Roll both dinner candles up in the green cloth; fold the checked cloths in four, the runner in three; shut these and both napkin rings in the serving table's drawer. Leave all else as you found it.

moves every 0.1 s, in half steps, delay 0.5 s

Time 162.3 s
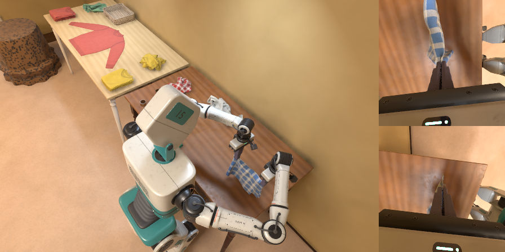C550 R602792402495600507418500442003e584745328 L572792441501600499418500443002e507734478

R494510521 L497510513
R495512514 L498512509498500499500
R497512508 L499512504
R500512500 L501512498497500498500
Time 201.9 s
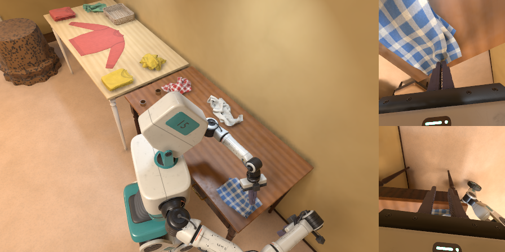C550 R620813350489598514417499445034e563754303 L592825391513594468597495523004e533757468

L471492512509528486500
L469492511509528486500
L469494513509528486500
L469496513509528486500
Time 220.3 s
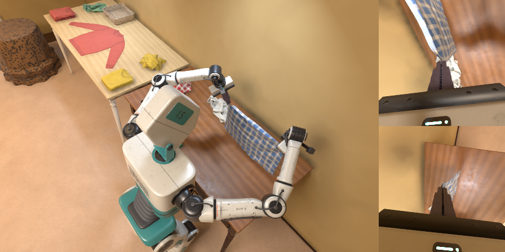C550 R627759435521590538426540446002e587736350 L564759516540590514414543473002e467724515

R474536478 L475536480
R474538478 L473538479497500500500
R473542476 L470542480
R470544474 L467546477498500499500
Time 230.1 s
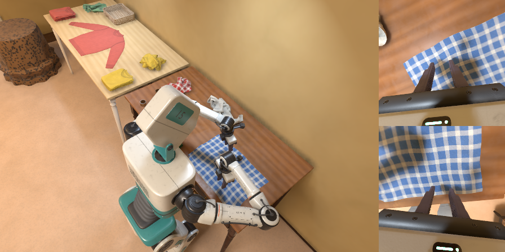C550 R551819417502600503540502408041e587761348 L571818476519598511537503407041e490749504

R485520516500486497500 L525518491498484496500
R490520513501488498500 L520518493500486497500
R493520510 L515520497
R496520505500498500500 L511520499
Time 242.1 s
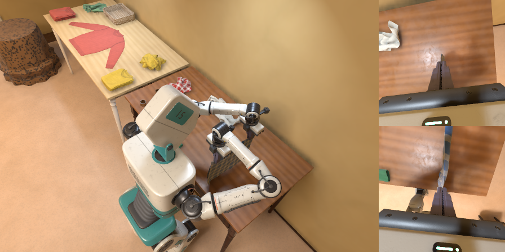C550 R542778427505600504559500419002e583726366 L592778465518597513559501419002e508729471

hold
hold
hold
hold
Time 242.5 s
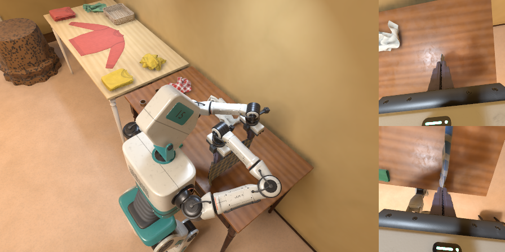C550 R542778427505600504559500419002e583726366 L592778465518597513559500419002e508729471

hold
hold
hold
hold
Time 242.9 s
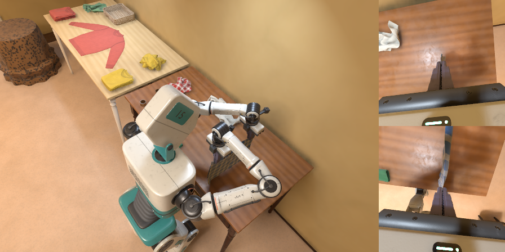C550 R542778427505600504559500419002e583726366 L592778465518597513559500419002e508729471

hold
hold
hold
hold
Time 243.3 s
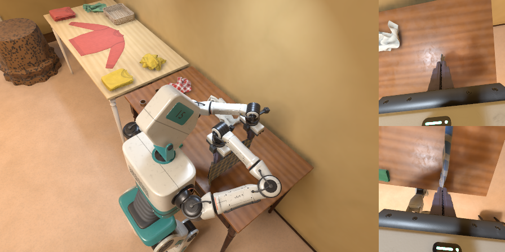C550 R542778427505600504559500419002e583726366 L592778465518597513559500419002e508729471

hold
hold
hold
hold
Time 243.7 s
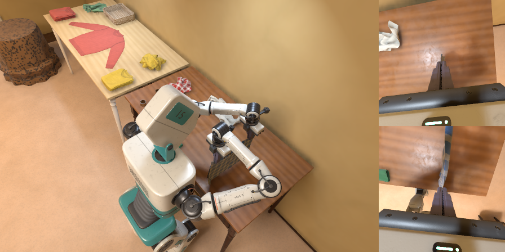C550 R542778427505600504559500419002e583726366 L592778465518597513559500419002e508729471

hold
hold
hold
hold
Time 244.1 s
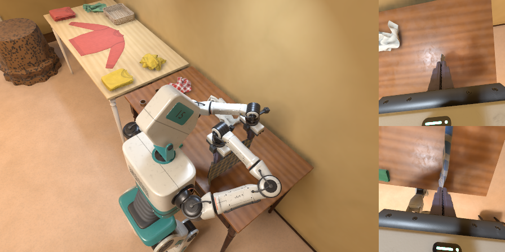C550 R542778427505600504559500419002e583726366 L592778465518597513559500419002e508729471

hold
hold
hold
hold
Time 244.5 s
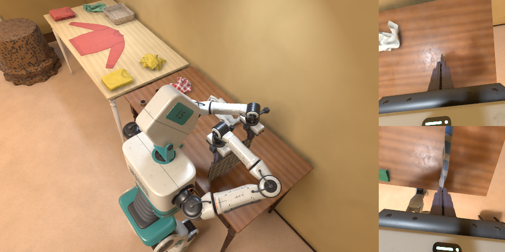C550 R542778427505600504559500419002e583726366 L592778465518597513559500419002e508729471

Re500506503
Re503520510
Re506534515
R500502503e503526515 L499502502
R497508508500500497500 L495508506498500499500
R493514512 L492514514
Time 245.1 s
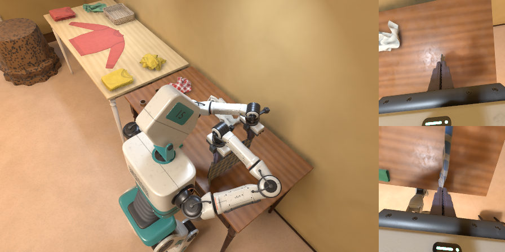C550 R542778427505600504559500419002e583726366 L592778465518597513559500419002e508729471

R491518515e493488512 L489518517497502498500
R489520517e492486514 L489520517
R487520517498500499500e493486515 L487520517497500498500
R487524517e491492521 L487524517
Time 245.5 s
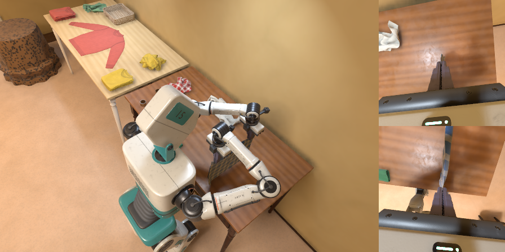C550 R542778427505600504559500419002e584731369 L592778465518597514559500419002e508729471

R484526521 L484526521497500498500
R483528522 L483528522497500498500
R480532525498500499500 L482532524494500498500
R479536527 L479536527494500498500
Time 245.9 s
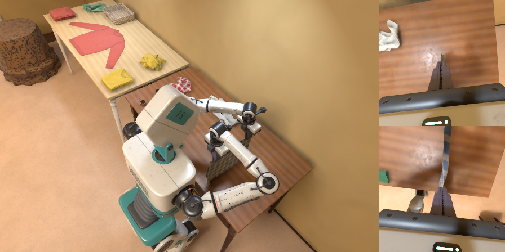C550 R540782430507600503559499419002e583730372 L590781468519597512558498419002e505731479

R480538530 L478538529495500496500
R478538529 L478538529
R478540529500500500500 L477540530497502498500
R477540530498500499500 L477542530494502498500
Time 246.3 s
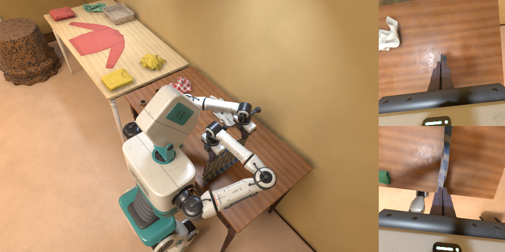C550 R537787434507600502559498419002e581730377 L586787473521597510558496419002e501735488

R477540530 L477542530494500498500
R477540530 L477540530495500496500
R478538529500500500500 L478536529495500496500
R478536529 L478536529495500496500
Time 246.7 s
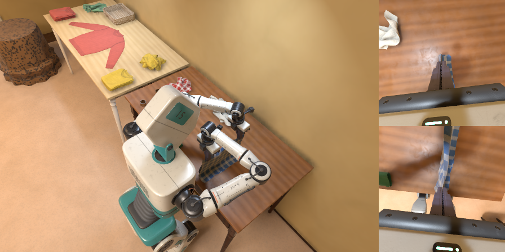C550 R532795440508600501559496419002e579733385 L582795479524597507558492419002e495740498

R478536529500500497500 L478536529495500496500
R478536529 L478538529494502495500
R476538532498500499500 L477538530494502495500
R476540532497500498500 L476540532494500495500
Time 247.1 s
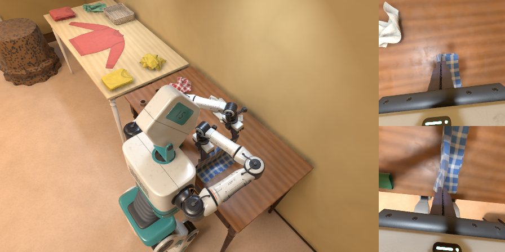C550 R527804447508600500559495419002e575737394 L577804485526597503557487419002e488746506

R474540533497500498500 L474542533494500495500
R474540533 L474540533494500495500
R476538532498500499500 L477538530494500495500
R478536529498500496500 L478538529494500495500
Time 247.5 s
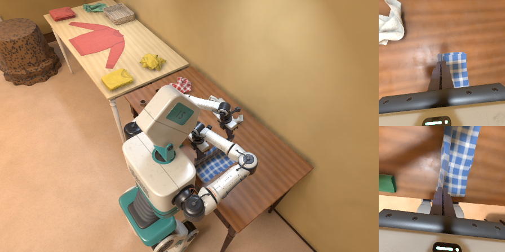C550 R522812453510600499558494419002e570741402 L572812491529596499556483419002e480751512

R479534527e464530528 L476534527494502495500
R480532525498500499500 L480530525494502495500
R484526521498500499500 L484526521494500495500
R488520516498500499500 L487522517495500496500
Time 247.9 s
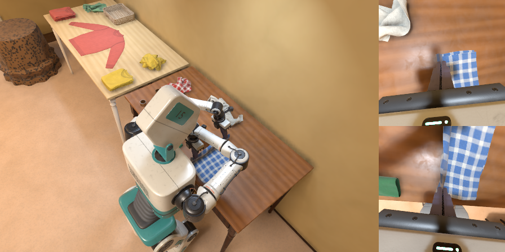C550 R517821460511599497558491419002e562746410 L566821499532594495555477420002e471757517

R490514513498500499500e481514511 L490514513495500496500
R494510508498500499538e488516506 L495508506497500498534
Re492512504 L498504503498500499500
hold
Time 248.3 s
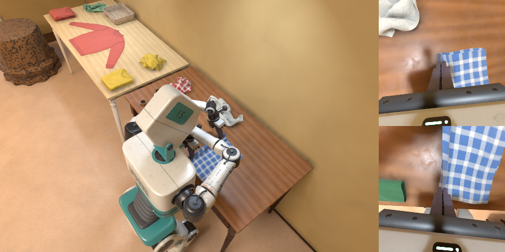C550 R512829466513599495558488419002e554752416 L562828505536593490554471421002e463761519

hold
hold
hold
hold
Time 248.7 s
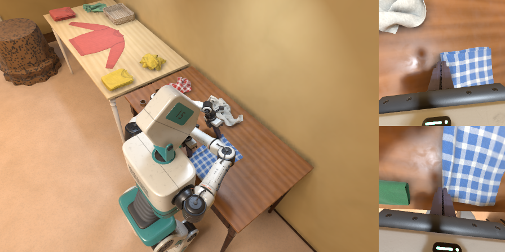C550 R510832469514599493558486420003e550755418 L559832507538592487553467422002e459764520

hold
R496498505505500504500 L498498503
R493494510510500507500 L494496508
R493492510513500510500 L490494513
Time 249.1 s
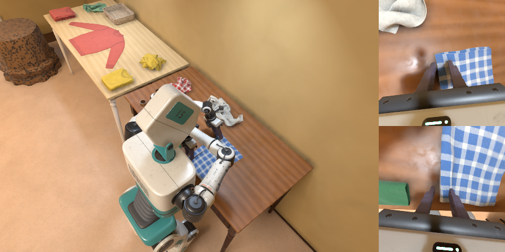C550 R510832469514599493558486420040e550755418 L559832508538591487553467422036e459764520

R493488510513500510500 L489490514
R497480508511500509500 L489482511
R499470504508500506500 L491472508
R502460501505500504500 L492462507
R500456500505500504500 L491456505
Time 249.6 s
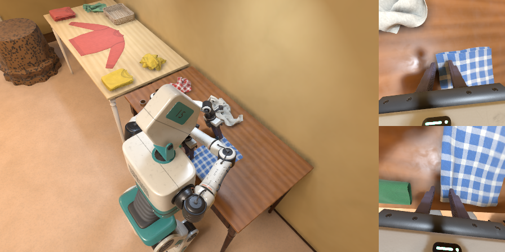C550 R509832470511599497558491419040e551755417 L559832508538591487553467422036e458763520

R502458501505500504500 L489456504
R502464501 L490462503
R504474501500500503500 L490474503502506501500
R508480499500504503500 L490480503504512501500
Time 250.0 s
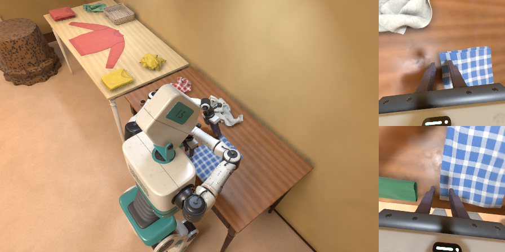C550 R508827472505600505559501419040e556754414 L556828511538591487553467422036e456762521

R512484494 L489484501506514502500
R513486490498504499500 L487484500507514500500
R517486488497506500500 L487484500509516502500
R522484484499506502500 L486486502508516503500
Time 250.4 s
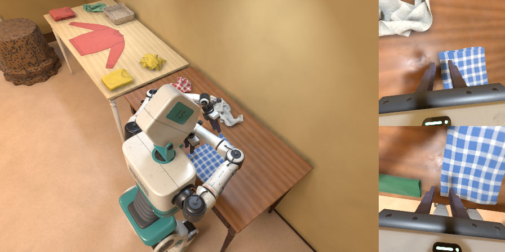C550 R508818472503600508559505419040e559750413 L554819512538591487553467422036e453758523

R527486481499506502500 L486488499508516503500
R530488478497506500500 L486486499509518502500
R532488474497506500500 L483486499509520502500
R538488471500506500500 L483488499508520503500
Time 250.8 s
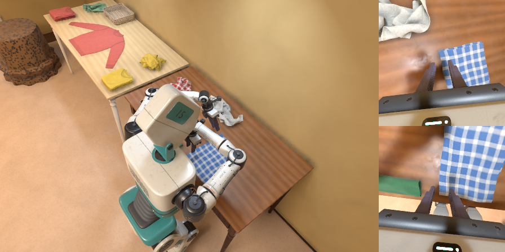C550 R511814471502600507556505417040e561748410 L551814512536592488544471415036e452755523

R541488466500506500500 L482490497508520503500
R544490463497506500500 L482490494508520503500
R545490461496508502500 L481490495508520503500
R550490458497508500500 L480490497508522503500
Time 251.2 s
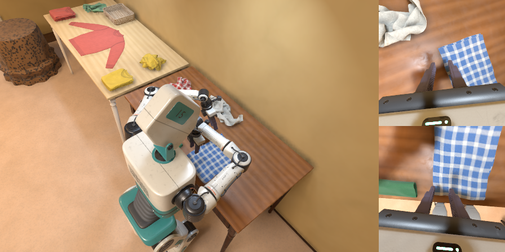C550 R516812467501600506552505415040e565747407 L549812512533594489535477409036e451754523

R554492456497508500500 L479492494508524503500
R557492453497506500500 L478492493509524505500
R559492450497506500500 L478494493509524505500
R563494448497508500500 L478494493509524505500
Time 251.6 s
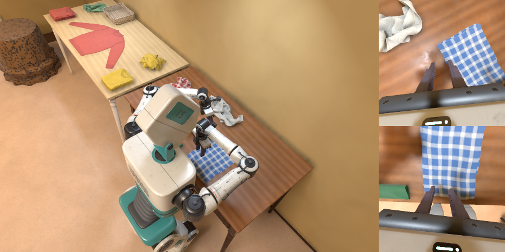C550 R525809460501600506548504413040e572746398 L545809511530595490520483404036e450752524

R567496446497508500500 L476494492508526503500
R568496444497508500500 L476496492506526505500
R569496440497508500500 L475496490506526505500
R573498438497510500500 L475498490508528506500
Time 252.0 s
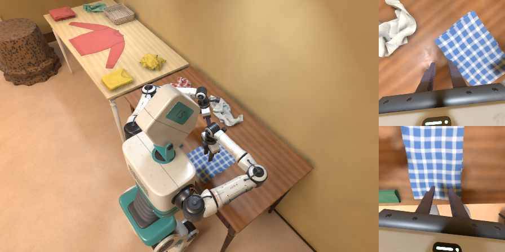C550 R536807450501600504543503410040e580745386 L540807510526596491504490401036e449751524

R576498437496510499500 L473498489508528506500
R572498439496508499500 L475500490506526505500
R545500461 L484500495503516502500
R515500487
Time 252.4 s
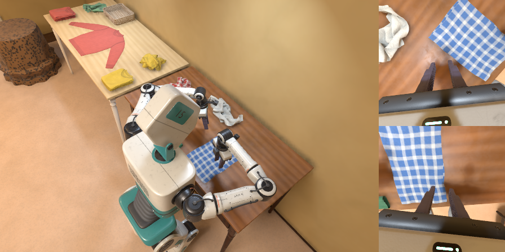C550 R551806438501600503538503408040e586746370 L535806509521597493485496401036e447750524

hold
hold
hold
hold
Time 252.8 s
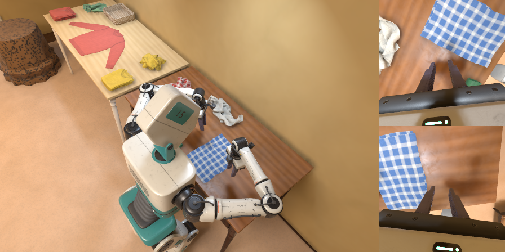C550 R567805425500600501532501405040e588746353 L529806506517598494465500406036e445749525

B500500498
B500500494
B500500488
B500500481
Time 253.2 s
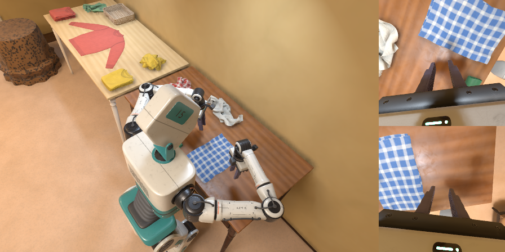C550 R569805423501600500531500405040e588746351 L529806506516599494463501407036e445749525

B500500474
R501500498500502500500 L501500498 B500500468
B500500462
B500500456
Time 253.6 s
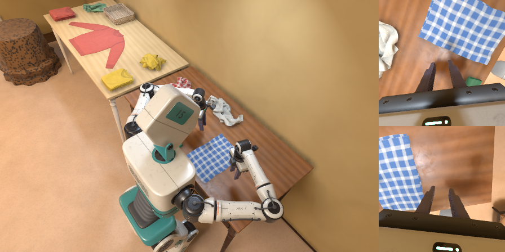C550 R569805422501600500530500405040e587746350 L530806506516599494462501408036e446749525

B500500450
B500500445
L501500498 B500500441
R499500497 B500500436
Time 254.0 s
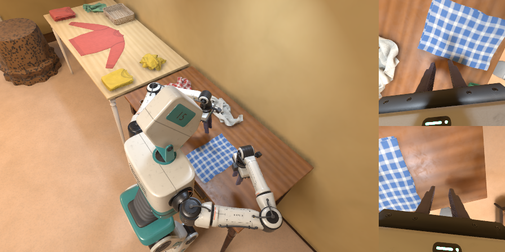C550 R571805413501600500521500402040e584746341 L540806499515599493454500411036e456749526

B500500432
B500500428
B500500425
B500500422
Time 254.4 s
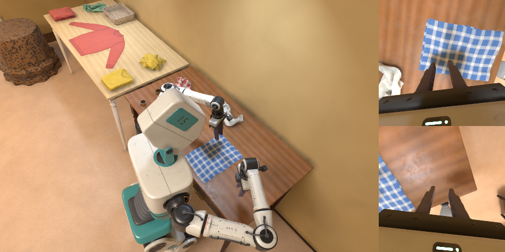C550 R573805396501600500506500400040e575746323 L555806486514599490441500420036e476749525

B500500420
B500500418
B500500416
B500500416
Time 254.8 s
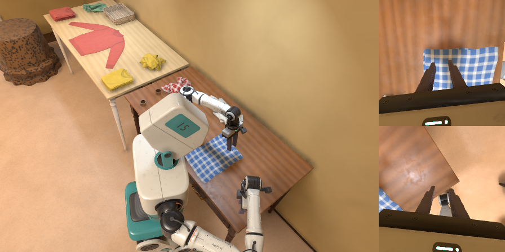C550 R571805372501600500484500401040e558746302 L573806464511599488425500434036e503749520

L502500498 B500500416
B500500416
L500500500 B500500416
B500500418
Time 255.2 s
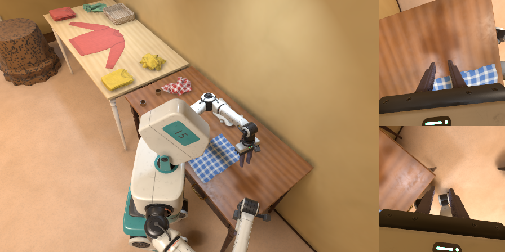C550 R563805346501600500461500408040e534746281 L588806435508599485411500454036e533749506

B500500420
B500500422
B500500425
B500500428
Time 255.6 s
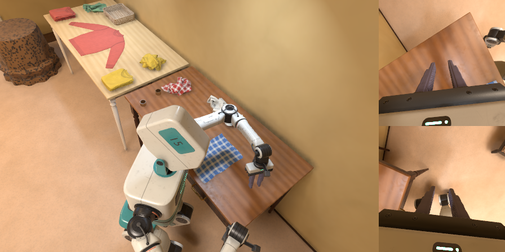C550 R548805322501600500439500421040e503746267 L595806402504599484402500478036e560749485

B500500432
B500500436
B500500440
B500500445
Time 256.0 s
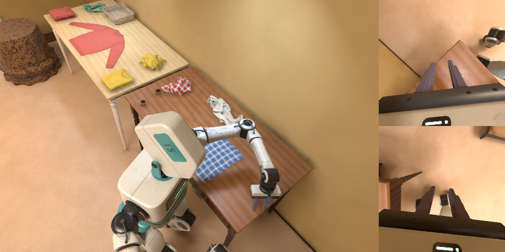C550 R529805304501600499421500438040e471746261 L593806370500599483400500503036e579749458

B500500451
R501500501 L501500501 B500500457
B500500462
B500500468
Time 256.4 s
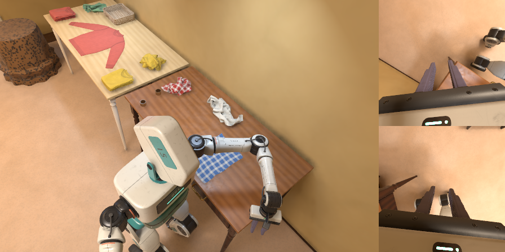C550 R510805293501600499410500455040e444746262 L586806344497599484403500523036e591749433

B500500474
L500500503 B500500481
B500500488
R503500499 B500500494
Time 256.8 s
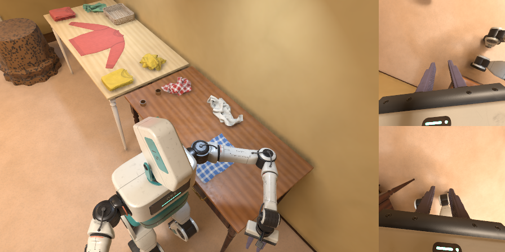C550 R495805287501600499405500469040e424746267 L578806327494599484407501537036e595749413

B497500498
B490500500
B480500501
B471500501
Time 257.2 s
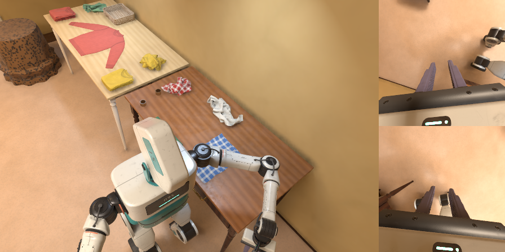C550 R487805285500600499403500476040e414746271 L573806319493599485410501543036e597749402

B462500500
B454500500
B448500500
B442500501
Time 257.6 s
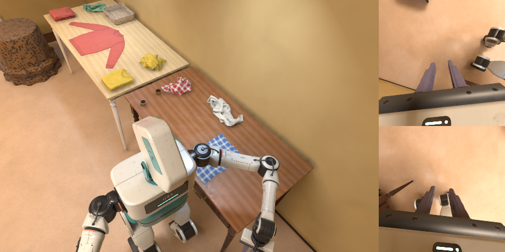C550 R485805287500600499403500476040e412746272 L571806321493599485410500544036e596749402

B437500501
B434500501
B432500500
B431500500
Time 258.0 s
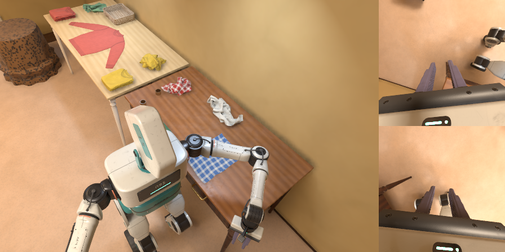C550 R474805304500600499403500476040e401746290 L560806338493599485410500544036e584749421

B432500501
B434500501
B436500501
B440500500
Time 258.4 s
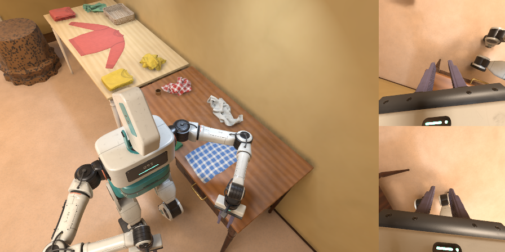C550 R461805325500600499403500476040e389746308 L546806359493599484410501543036e572749438

B446500500
B453500501
B460500501
B468500500
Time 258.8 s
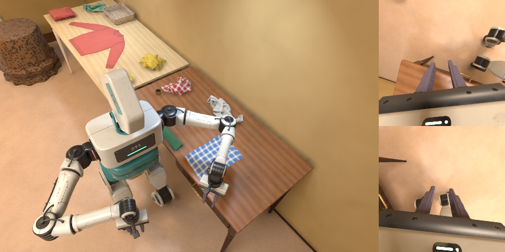C550 R444805350500600499403500476040e373746333 L530806384493599484410501543036e556749464

B477500500
B486500500
B495500501
B500500508
